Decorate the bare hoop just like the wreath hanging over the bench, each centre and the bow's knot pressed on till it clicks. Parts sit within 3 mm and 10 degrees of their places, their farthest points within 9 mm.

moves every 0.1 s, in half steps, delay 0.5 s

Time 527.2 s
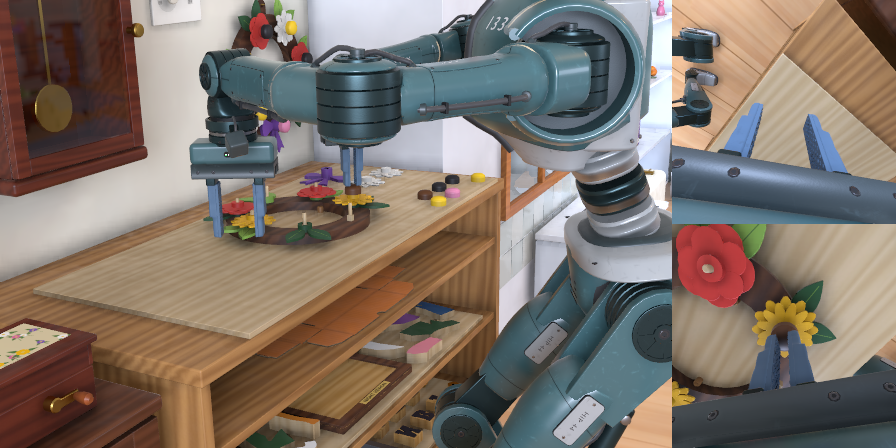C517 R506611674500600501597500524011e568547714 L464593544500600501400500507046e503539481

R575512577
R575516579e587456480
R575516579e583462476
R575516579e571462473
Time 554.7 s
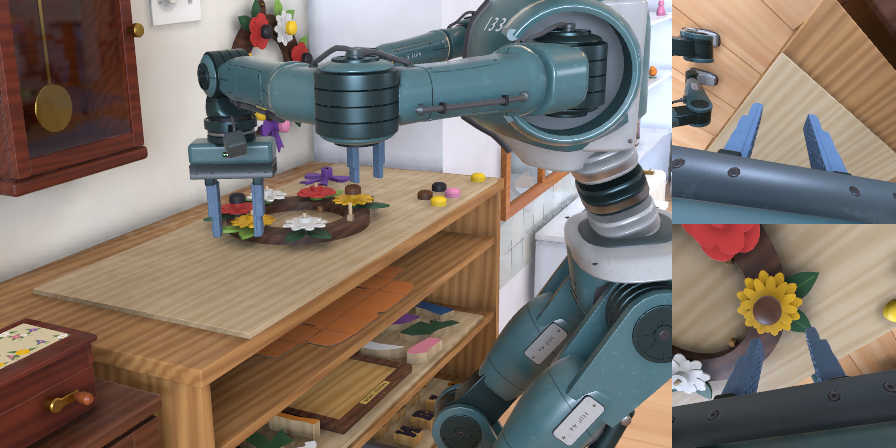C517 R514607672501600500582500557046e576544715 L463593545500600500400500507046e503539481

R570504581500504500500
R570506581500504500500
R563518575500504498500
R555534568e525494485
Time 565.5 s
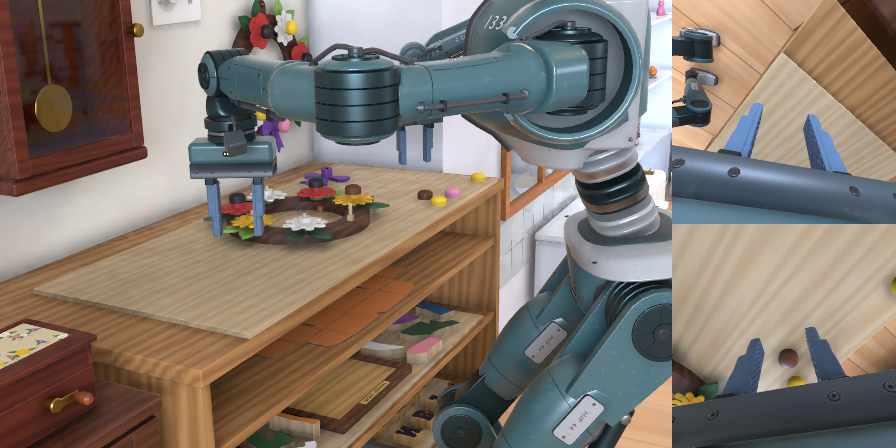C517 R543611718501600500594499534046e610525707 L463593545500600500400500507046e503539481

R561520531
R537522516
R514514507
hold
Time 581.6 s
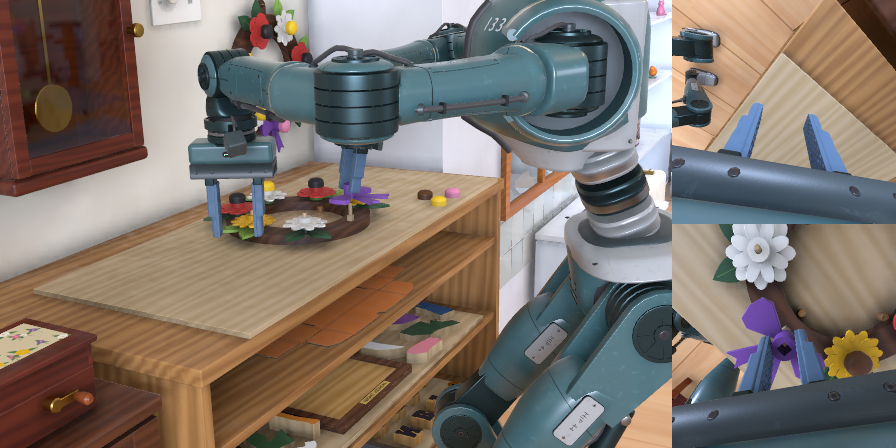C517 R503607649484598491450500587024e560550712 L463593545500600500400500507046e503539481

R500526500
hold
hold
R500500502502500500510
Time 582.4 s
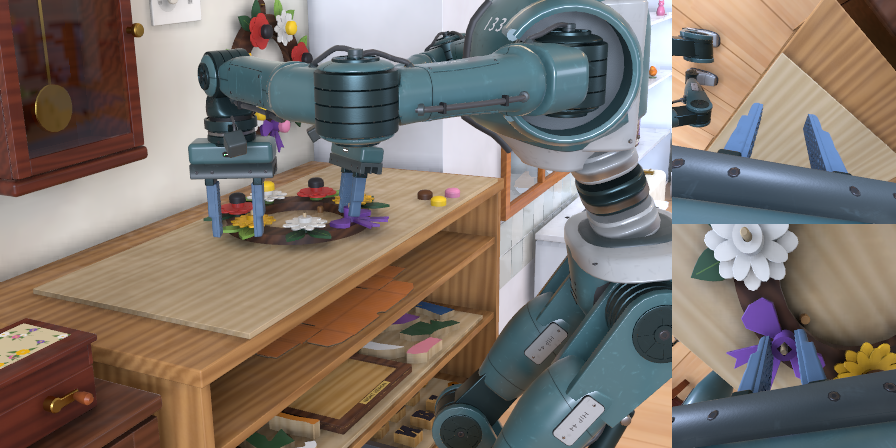C517 R503618649485599491450500587024e559554711 L463593544500600500400500507046e503539481

R500482500
R504464502
R517448515500504500500
R531442533500512498500
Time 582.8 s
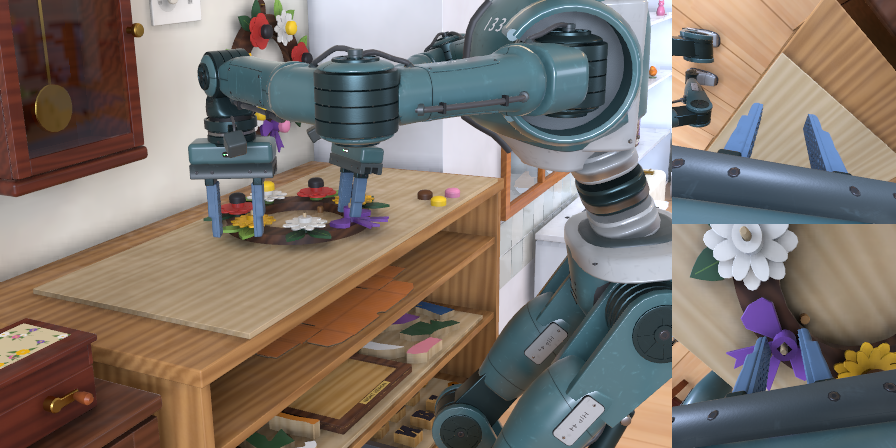C517 R503618649485599492450500587031e559554711 L463593545500600500400500507046e503539481

R546458548500522496500
R557482558502530496500
R561502559502534494500
R557508558502536494500
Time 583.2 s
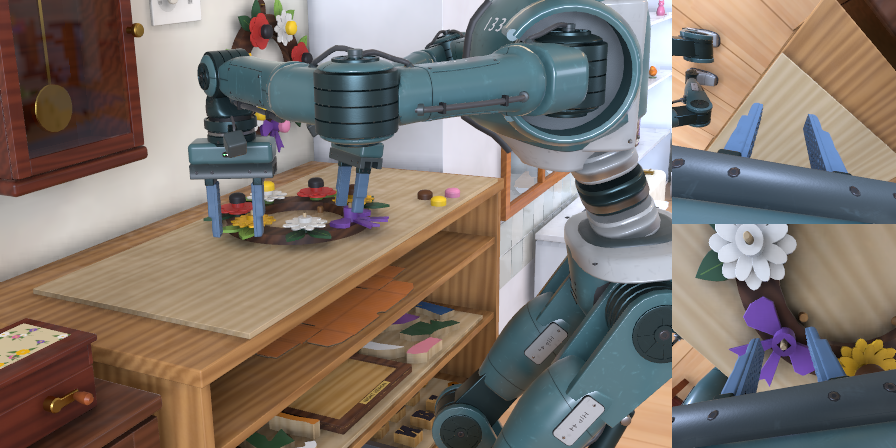C517 R504615649485599492450500587046e559553712 L463593545500600500400500507046e503539481

R554512556502536494500
R554514556502536494500
R554514556500536494500
R554512556500536492500
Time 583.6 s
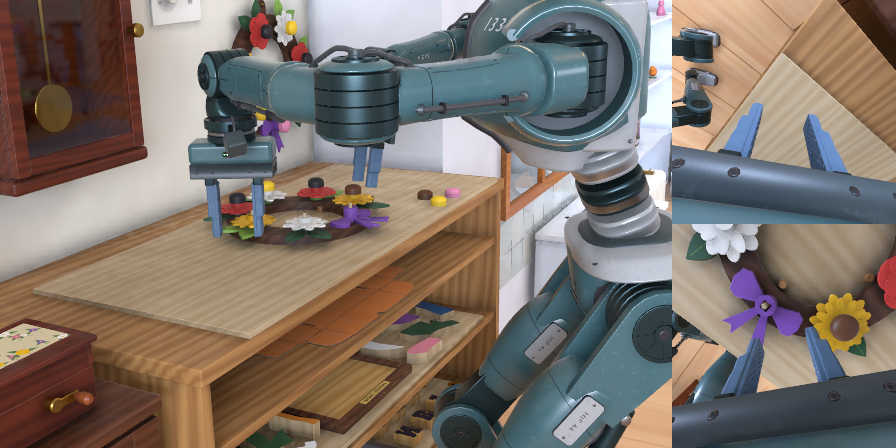C517 R513606659486599495463500593046e573545715 L463593545500600500400500507046e503539481

R554512556500536492500e563466481
R554514554500536494500e559470477
R552512554500536494500
R554512554498536494500
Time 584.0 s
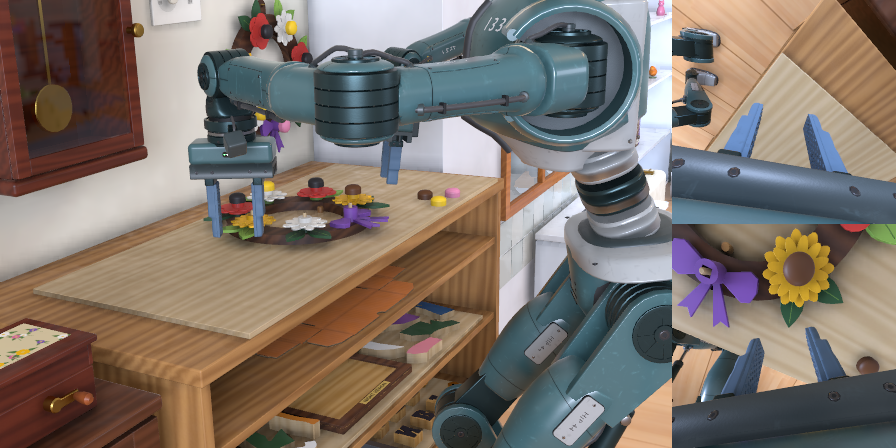C517 R524608671490599499489500599046e590536714 L463593545500600500400500507046e503539481

R554512556498536494500
R559514558498536494500
R563518561498530494500
R563522565498522496500e535480474
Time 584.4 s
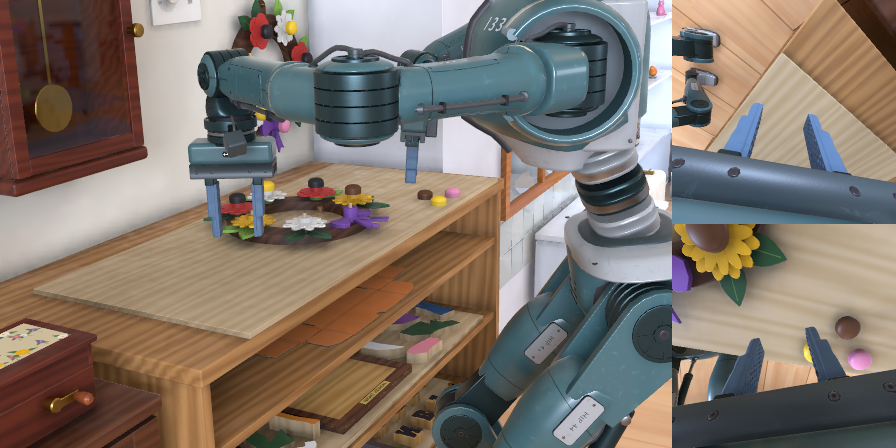C517 R536611682494600501516500599046e603528710 L463593545500600500400500507046e503539481

R548524550500512498500e525492483
R529522531
R513514513
hold
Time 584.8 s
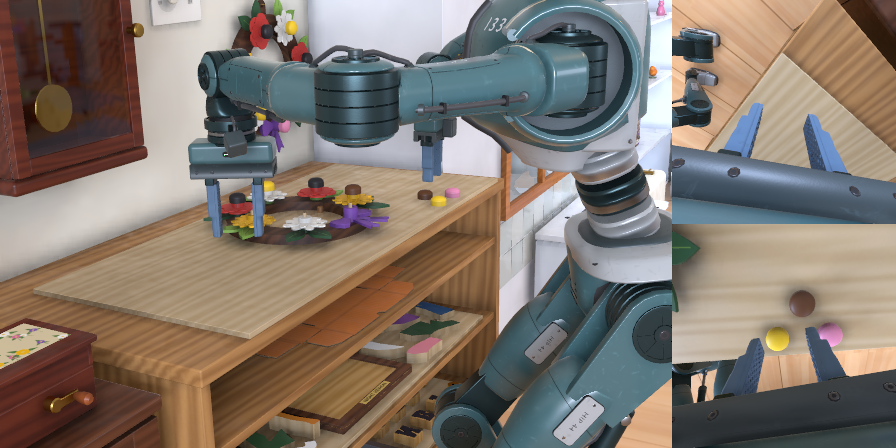C517 R548613694499600500542500591046e613521704 L463593545500600500400500507046e503540481

hold
hold
hold
hold
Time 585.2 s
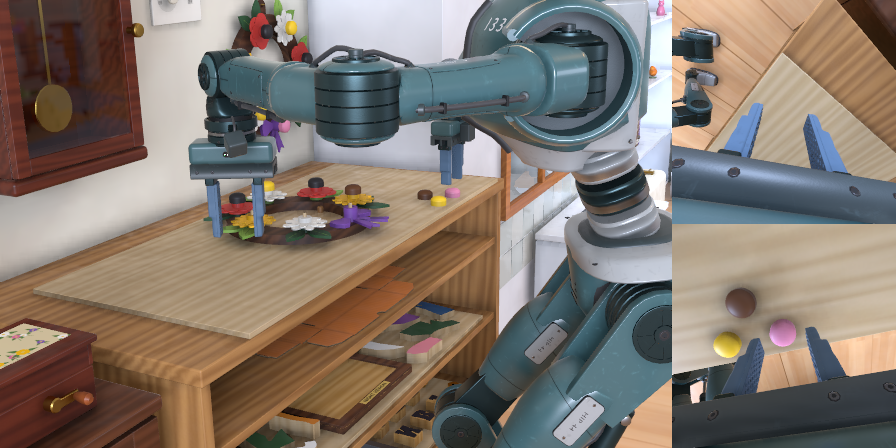C517 R558618705501600500551500586046e618518700 L463593545500600500400500507046e503540481

R498500498
hold
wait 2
R500506496
R498512494
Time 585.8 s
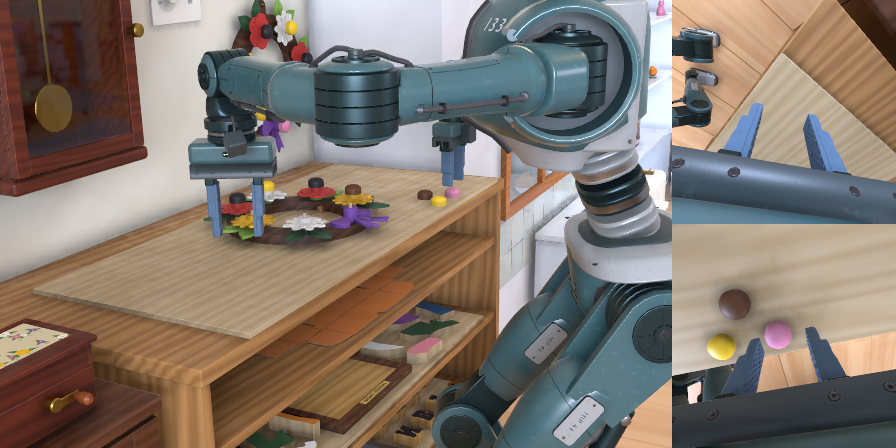C517 R559619705501600500551499586046e618518701 L463593545500600500400500507046e503540481

R498520492
R498526494500502500500
R498524498
R498518500
R500510500
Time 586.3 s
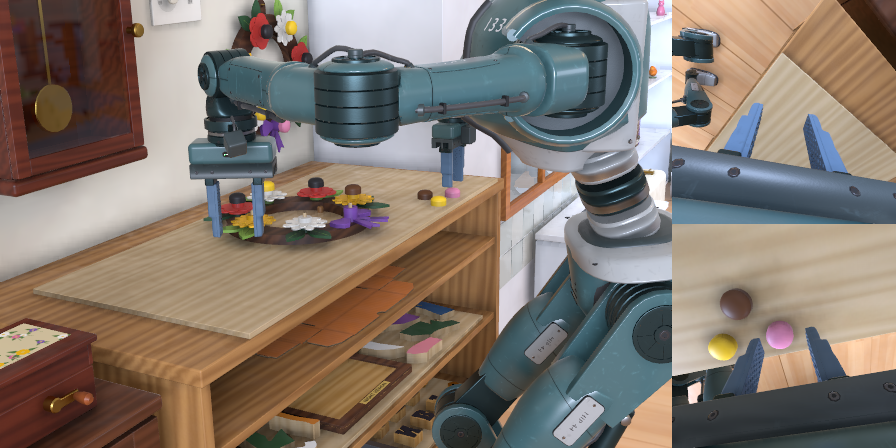C517 R559620705501600500551499586046e618518701 L463593545500600500400500507046e503540481

hold
hold
R500500500498500500460
R500500500498500500460
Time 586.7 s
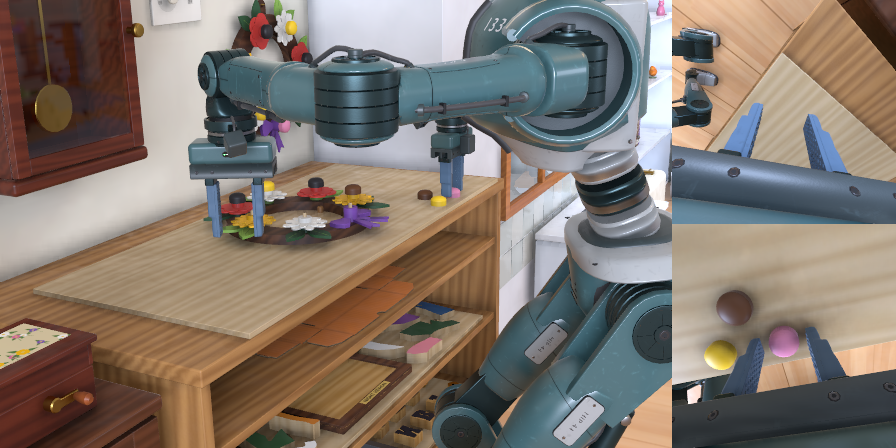C517 R558624704501600500551499586046e615520703 L463593545500600500400500507046e503540481

R500500500500500500460
hold
hold
R500500500500500500460
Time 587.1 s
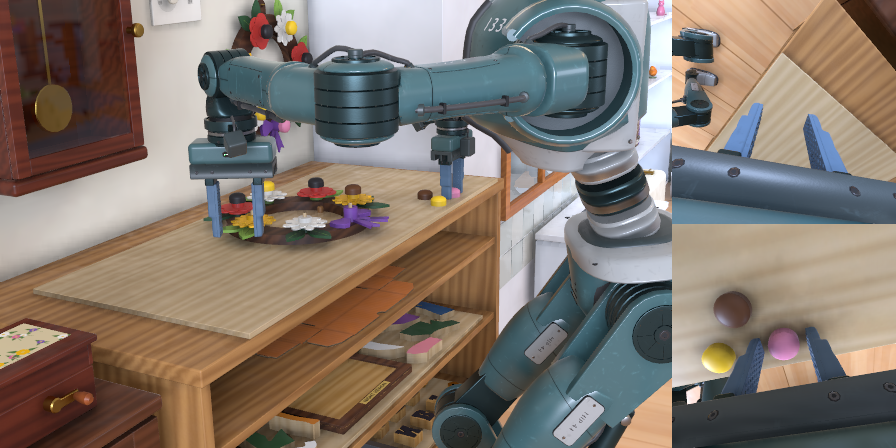C517 R558625704501600500551499586046e614521704 L463593545500600500400500507046e503540481

R500500500500500500465
hold
hold
hold
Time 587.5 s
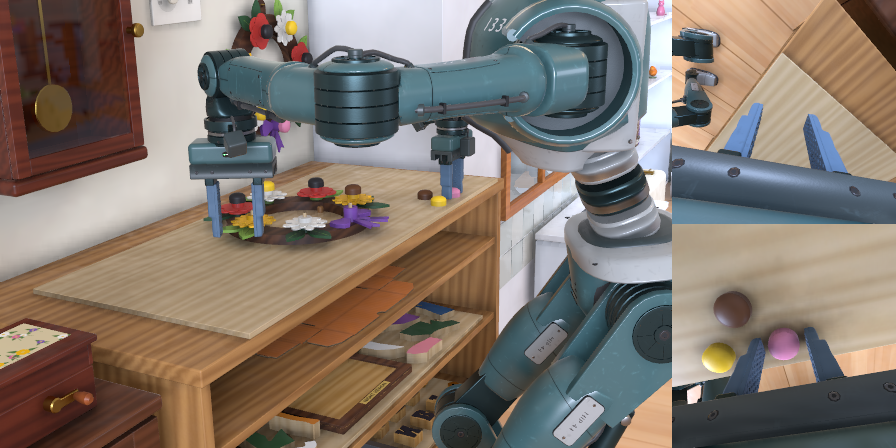C517 R558625704501600500551500586040e614521704 L463593545500600500400500507046e503540481

R498482498
R496464494
R479450479
R460446460
R443456442e479522517
R431472433e455538534
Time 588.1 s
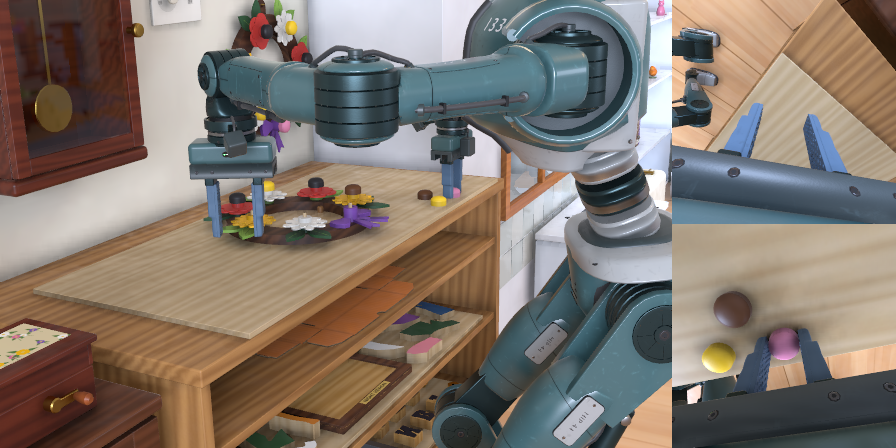C517 R558625704501600500551500586031e614521704 L463593545500600500400500507046e503540481

R425484427e434548543
R425490427
R427492425
R427492427
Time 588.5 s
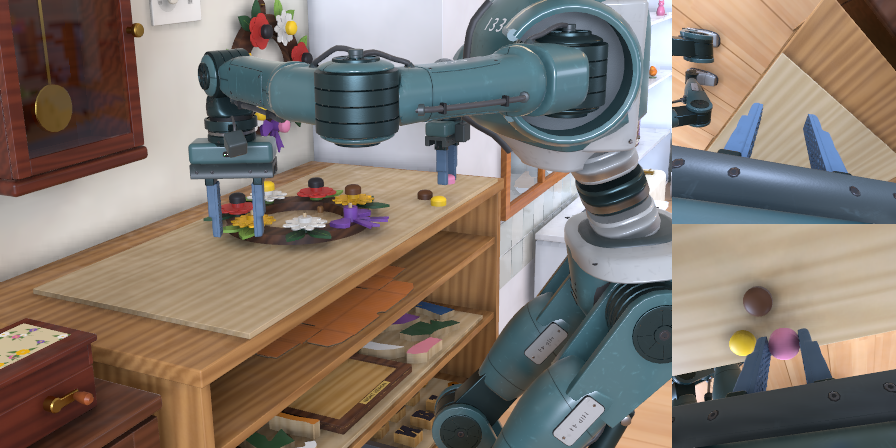C517 R554616699501600500551500586031e616519702 L463593545500600500400500507046e503540481

R425492427
R425490427
R425490425
R427492425
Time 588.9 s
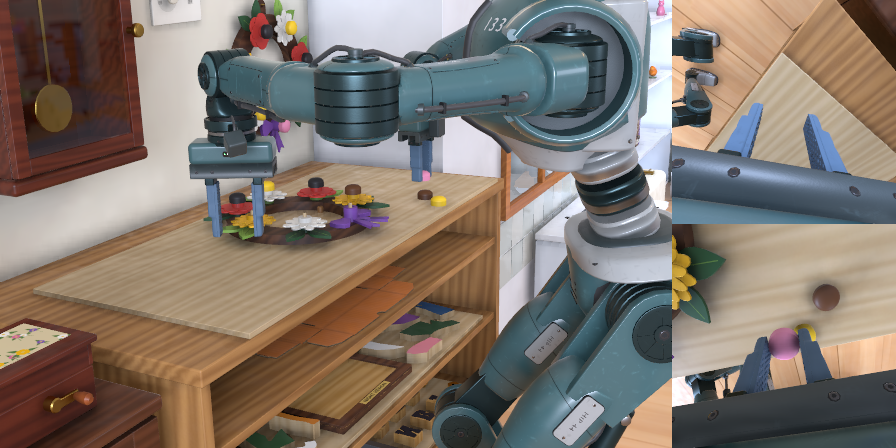C517 R539611684501600500551500586031e603528710 L463593545500600500400500507046e503540481

R427494427
R433498433e397536470
R452506450
R471512471
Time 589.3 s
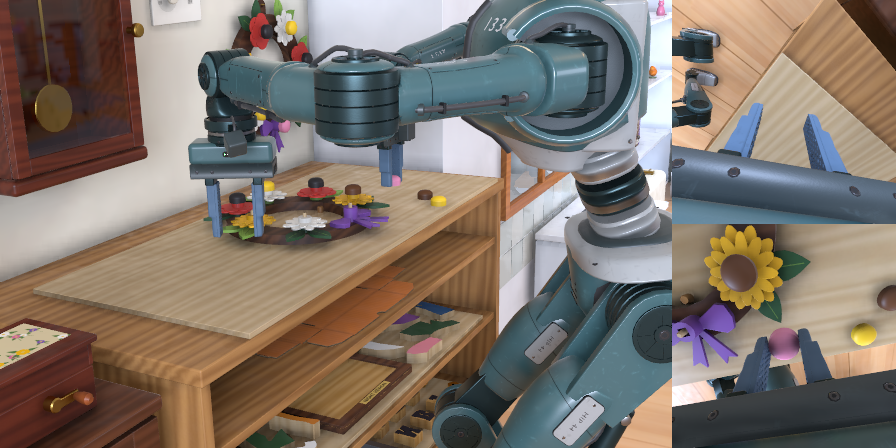C517 R523610669501600500551500586031e580542715 L463593545500600500400500507046e503540481

R487510489
hold
hold
hold
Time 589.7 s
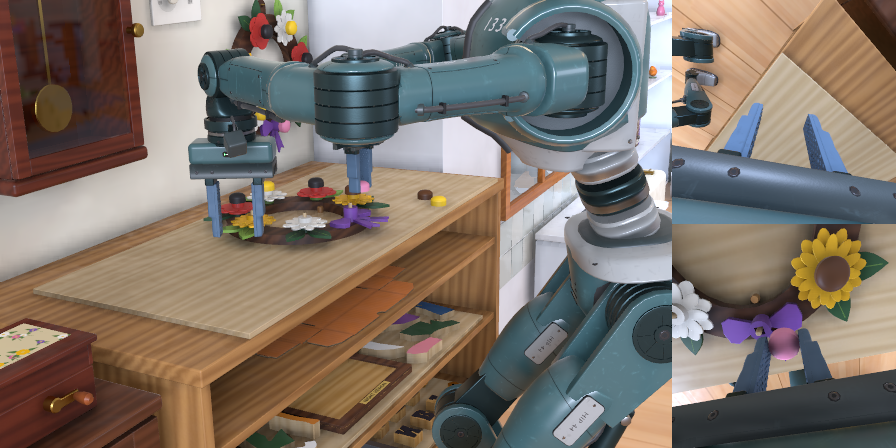C517 R507608653501600500551499586031e556552711 L463593545500600500400500507046e503540481

hold
R500508502
R500514502
R502520502
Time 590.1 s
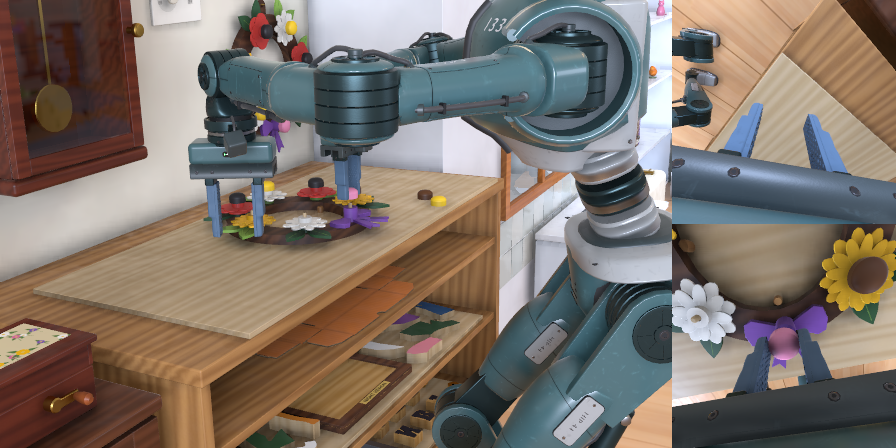C517 R504610649501600500551500586031e550554708 L463593545500600500400500507046e503540481

R502522500
R500516500
hold
hold
R500502500500500500510
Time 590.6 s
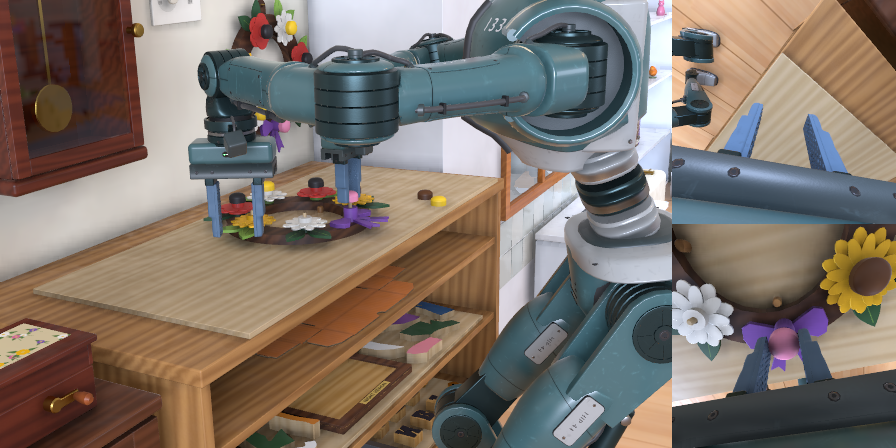C517 R504612650501600500551500586031e551555708 L463593545500600500400500507046e503540481

R500502500500500500506
hold
hold
R500498500
R500490500
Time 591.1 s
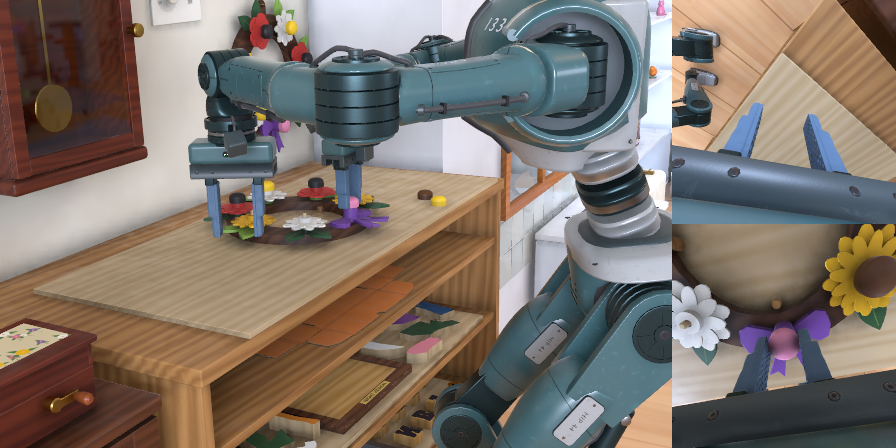C517 R504614650501600500551500586031e551556708 L463593544500600500400500507046e503540481

R500480500
R500474500
R500474500
R500484500
R500494500
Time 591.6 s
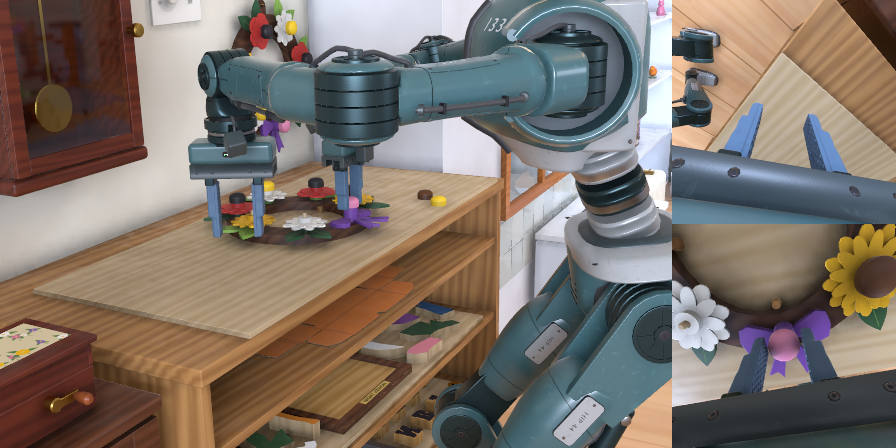C517 R504615650501600500551500586037e551556708 L463593545500600500400500507046e503540481

hold
R500500500500500500473
hold
hold
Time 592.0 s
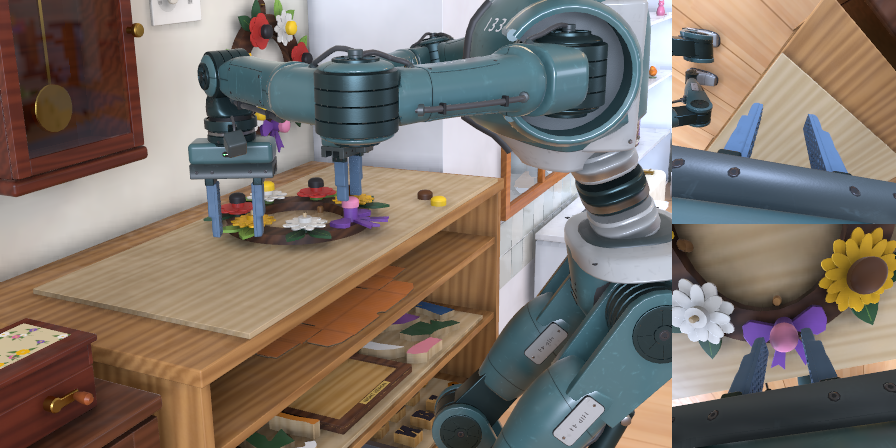C517 R504610650501600500551500586037e551554708 L463593545500600500400500507046e503540481

hold
hold
hold
R500502500
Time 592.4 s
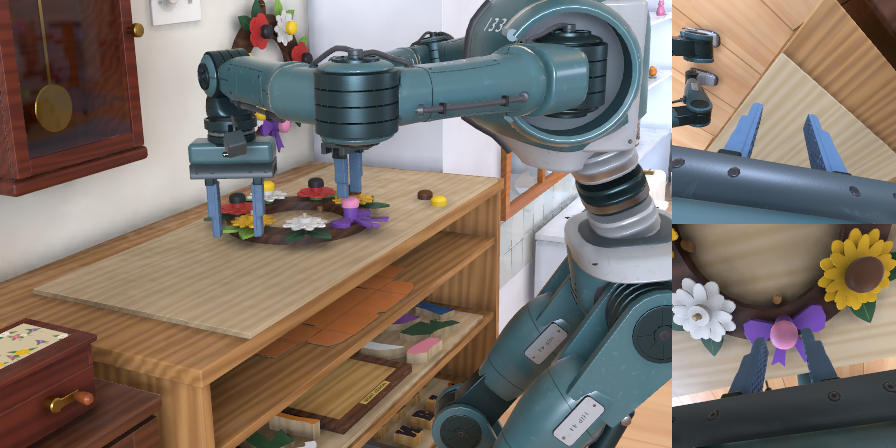C517 R504609650501600500551500586034e551554708 L463593545500600500400500507046e503540481

R500508500
R500514500
R500518500
R500522500
R500528500
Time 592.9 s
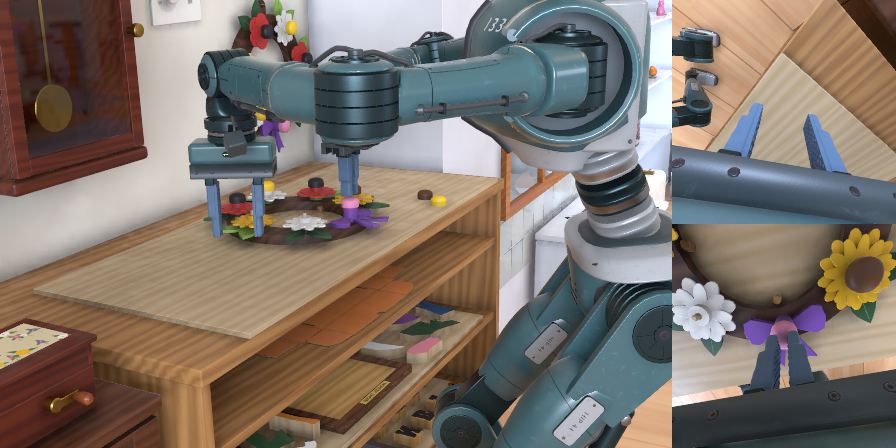C517 R504609650501600500551500586010e551554708 L463593545500600500400500507046e503540481

R502532500
R502534500
hold
hold
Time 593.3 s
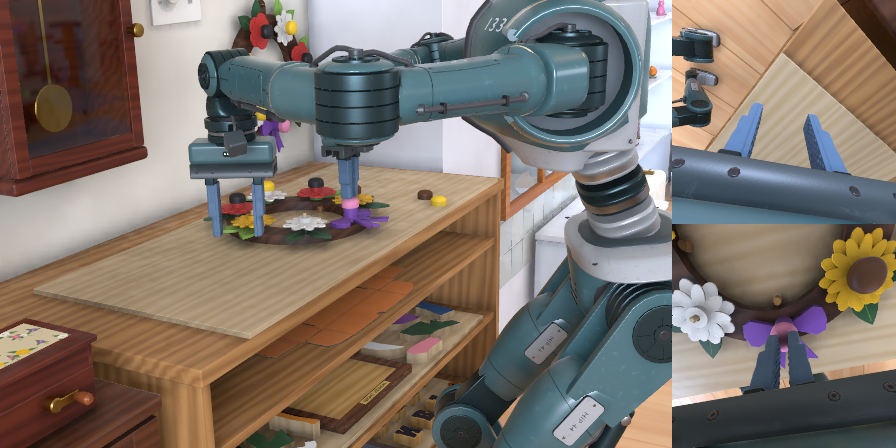C517 R504611650500600500551500586010e551555708 L463593544500600500400500507046e503539481

R502514502
R508496506
R529480523
R552468542500500500536
R569482559
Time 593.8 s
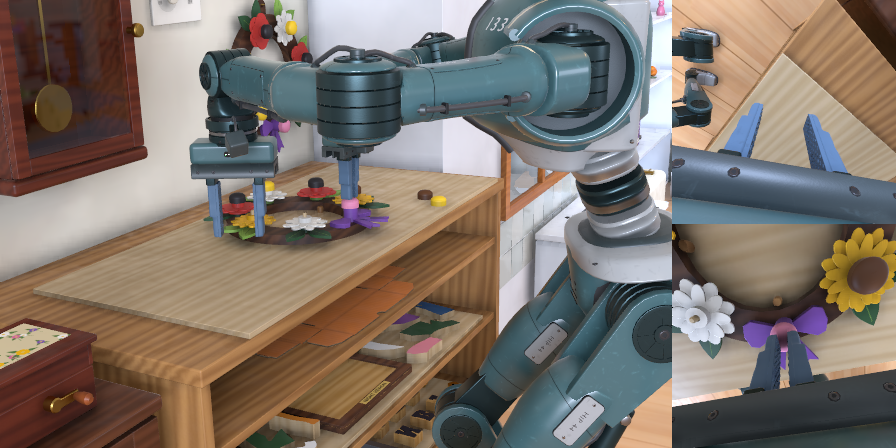C517 R504611650500600500551500586010e551555708 L464593544500600500400500507046e503540481

R579506569
R585518572
R585522572
R585524572
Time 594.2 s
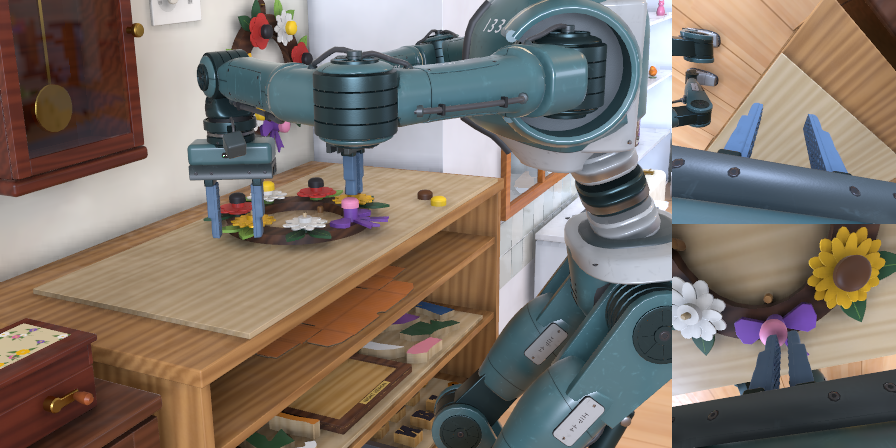C517 R508608653501600500551500586011e554553710 L463593544500600500400500507046e503540481

R585524572
R583526571e601436468
R577528567e583448464
R556528550
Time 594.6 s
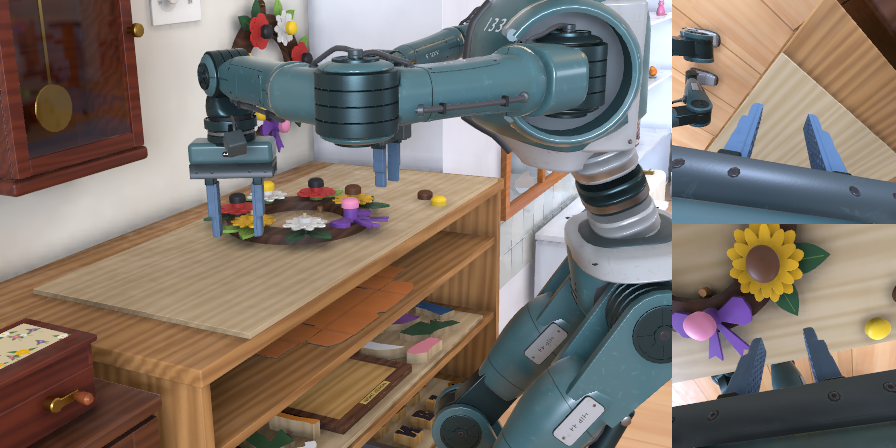C517 R524609667501600499551500586046e578543715 L463593545500600500400500507046e503540481

R535526531
R515516513
R504506506
hold
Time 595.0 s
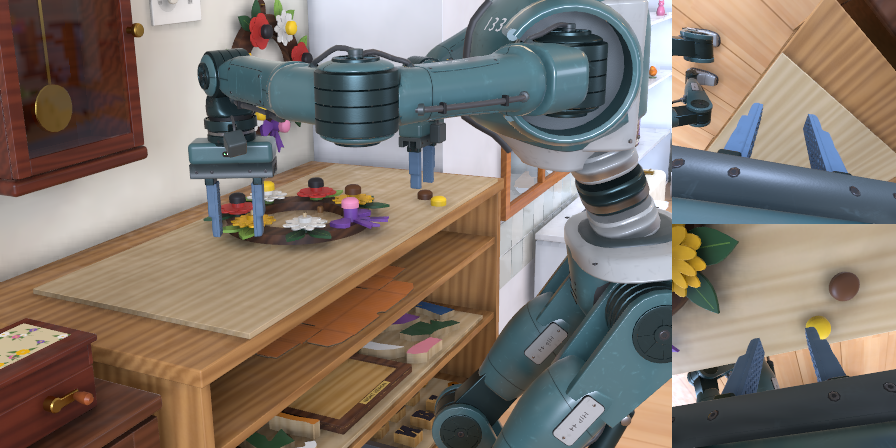C517 R542614682501600499551500586046e602528710 L463593545500600500400500507046e503539481

hold
R500518500
R500534500502500500500
R502534500
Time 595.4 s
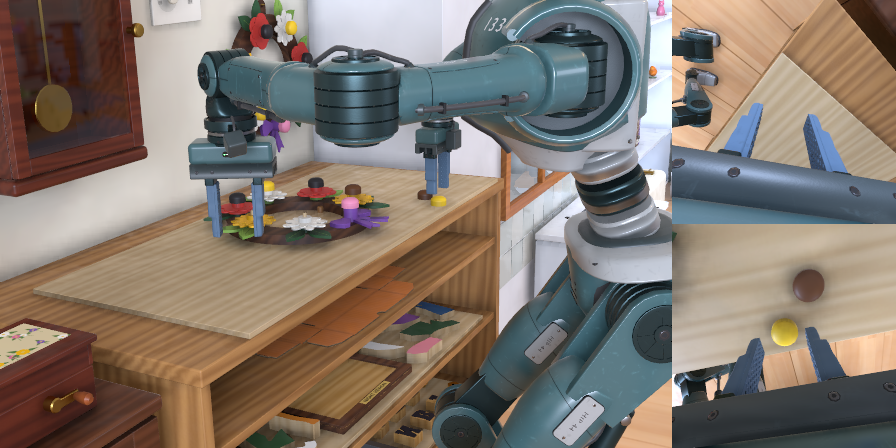C517 R549618688501600499551500586046e609522707 L463593545500600500400500507046e503539481

R500524498
R500514498
R500506500
hold
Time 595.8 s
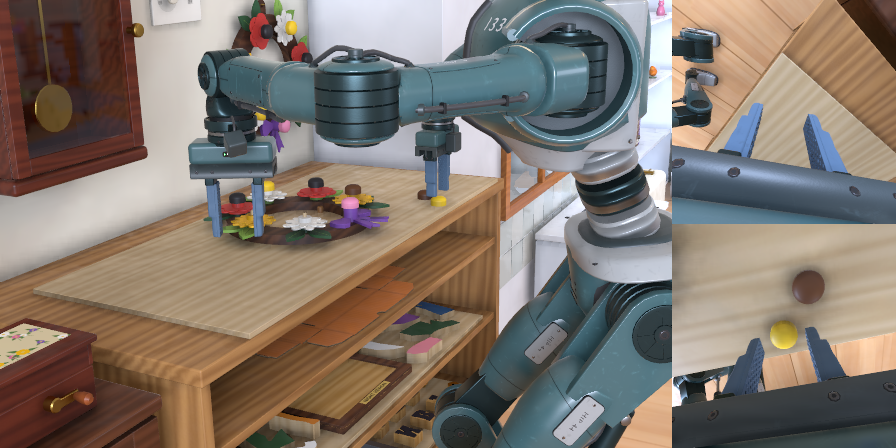C517 R549621688501600500551500586046e608523707 L463593544500600500400500507046e503539481

R500500500500500500460
R500500500500500500460
R500500500500500500460
R500500500500500500467
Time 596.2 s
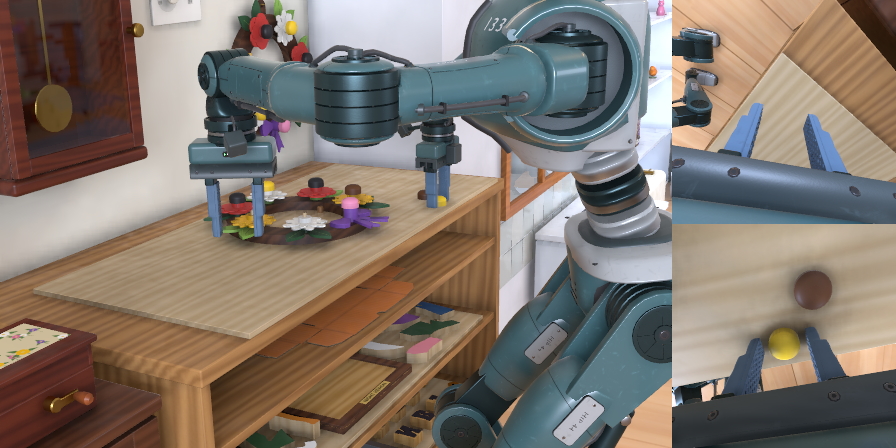C517 R549625688501600500551499586046e605525709 L463593545500600500400500507046e503539481

hold
hold
hold
hold
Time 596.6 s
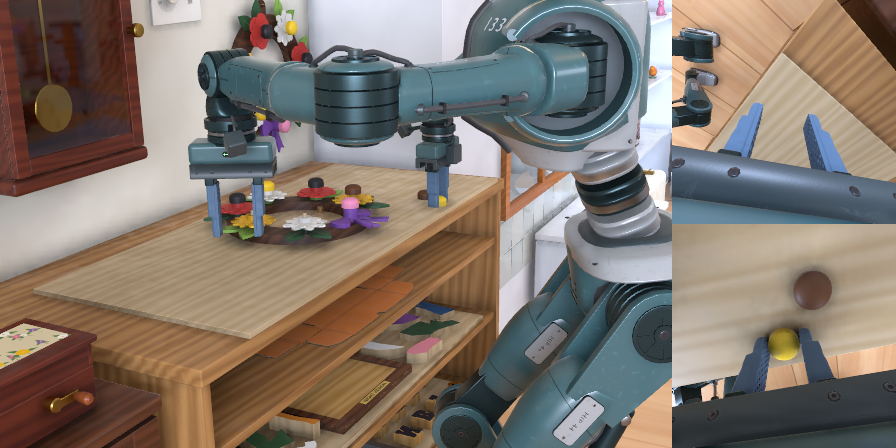C517 R549625688501600500551499586032e605525709 L463593545500600500400500507046e503539481

R500482500
R494462496
R475446481
R454442462
R436452449
R423466439
R417476435
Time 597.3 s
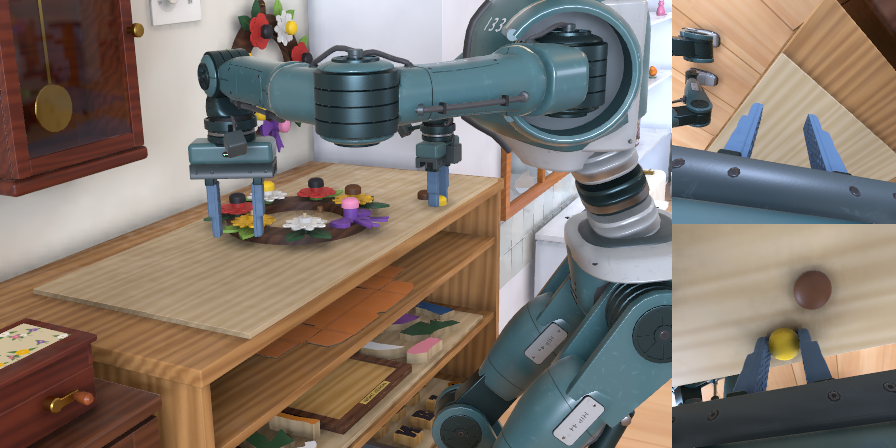C517 R549624688501600500551499586031e605524709 L463593545500600500400500507046e503540481

R417482433
R417484433
R417482433
R417482435e381554485
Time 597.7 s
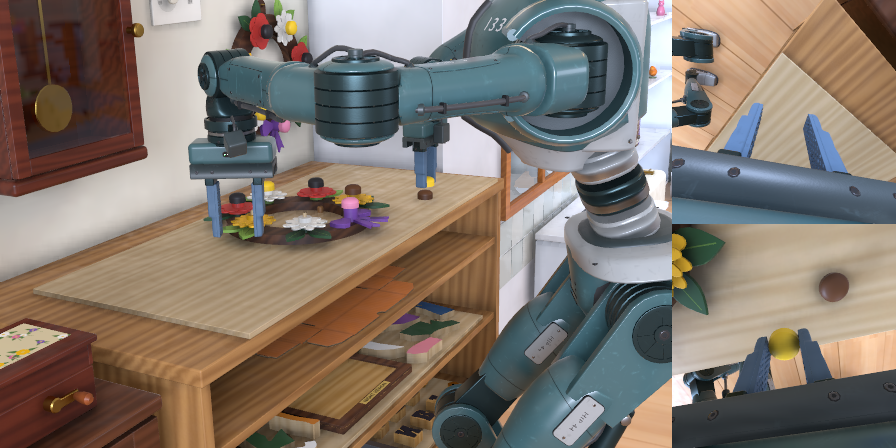C517 R540613681501600500551499586031e602527710 L463593544500600500400500507046e503539481

R417482435e383540475
R417484433
R417484433
R417484433
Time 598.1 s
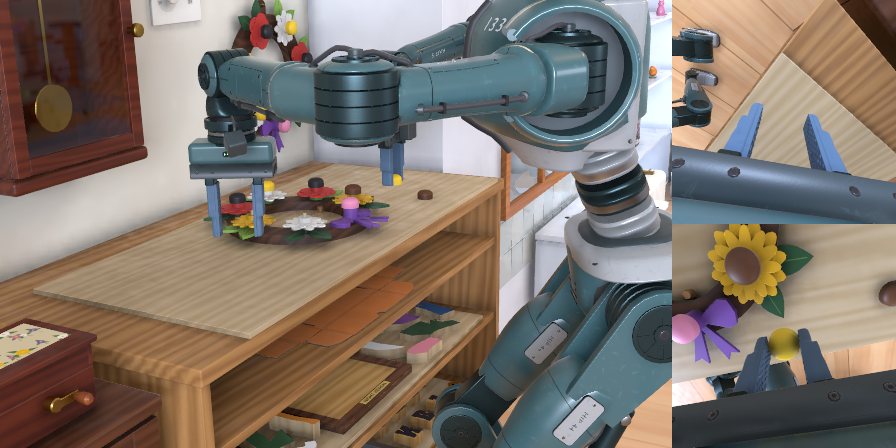C517 R523609667501600500551499586031e579542715 L463593545500600500400500507046e503539481

R419490435
R425506441
R438524451
R461536470
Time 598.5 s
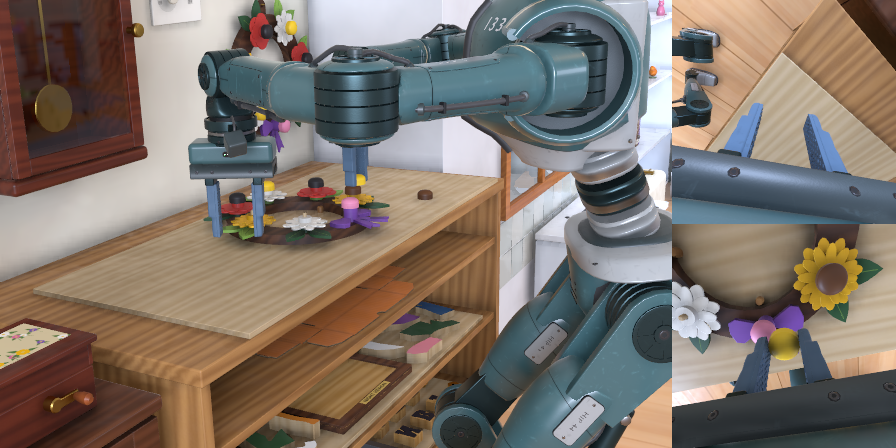C517 R505605653501600501551499586031e554552710 L463593545500600500400500507046e503539481

R485538487
R498524498
hold
R500502502
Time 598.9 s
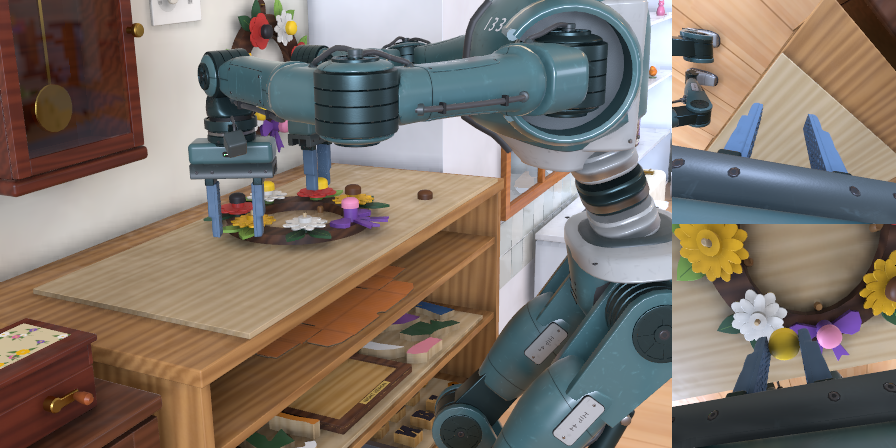C517 R488603640502600501551499586031e533556698 L463593544500600500400500507046e503539481

hold
hold
hold
R502506500
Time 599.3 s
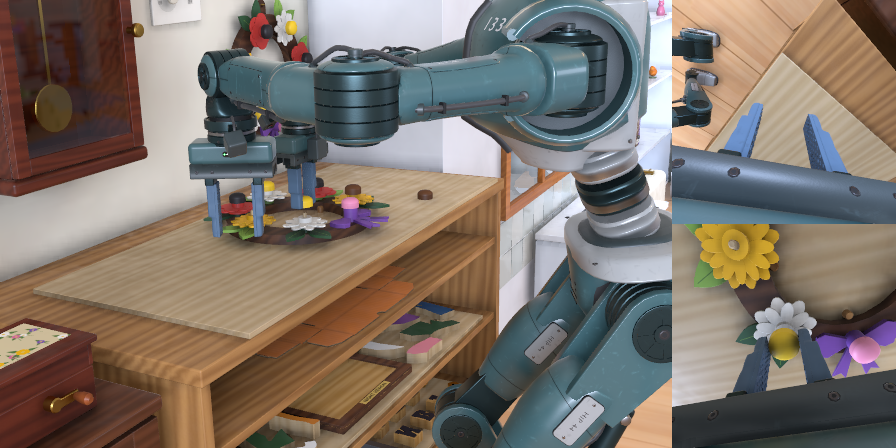C517 R483610636501600501551499586031e529560694 L463593545500600500400500507046e503539481

R502512500
R502520500
R500522500
R500514500
R500506500
hold
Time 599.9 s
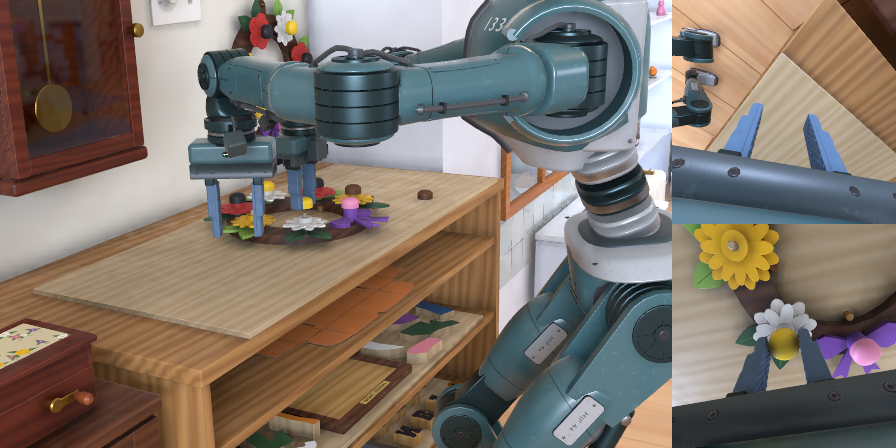C517 R483611636501600500551499586031e530560694 L463593545500600500400500507046e503539481

hold
R500500500500500500510
R500500500500498500506
hold
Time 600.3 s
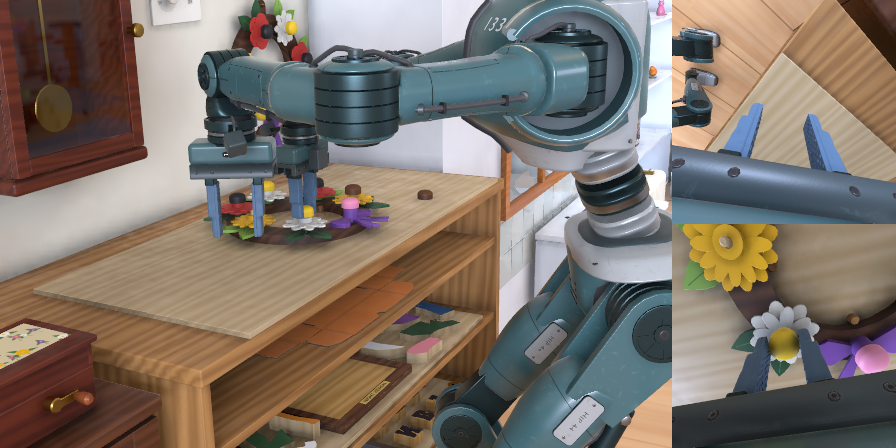C517 R483615636501600500551499586031e530561694 L463593544500600500400500507046e503539481

hold
R500494500
R500486500
R500478500
R500474500500502500500
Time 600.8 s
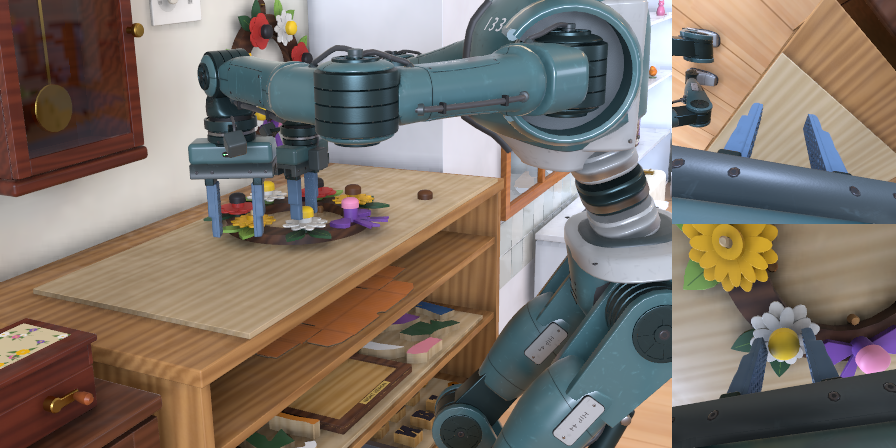C517 R483615636501600500551499586037e530561694 L463593545500600500400500507046e503539481

R500478500
hold
hold
R500500500500500500473
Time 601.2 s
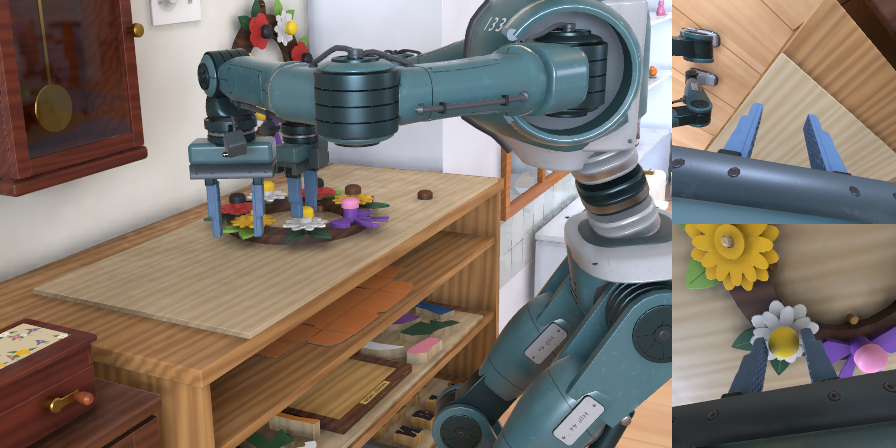C517 R483613636501600500550499586037e530561694 L463593545500600500400500507046e503539481

hold
hold
hold
hold
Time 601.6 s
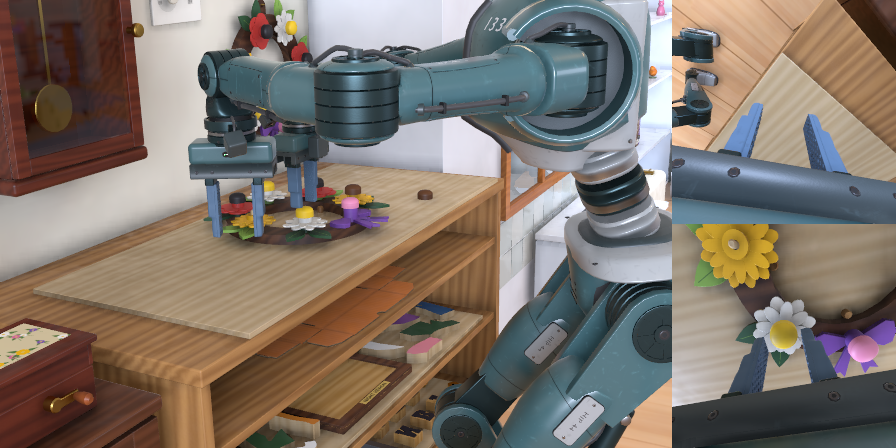C517 R483609636501600500551499586037e529559694 L463593545500600500400500507046e503539481

hold
R500502500
R500508500
R500516500
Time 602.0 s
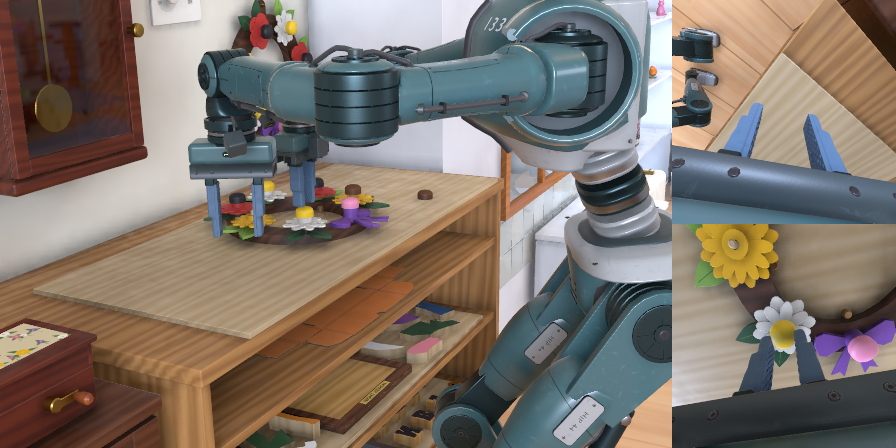C517 R483609636501600500551499586019e529559694 L463593545500600500400500507046e503539481

R500520500
R500522500
R500528500
R500532500
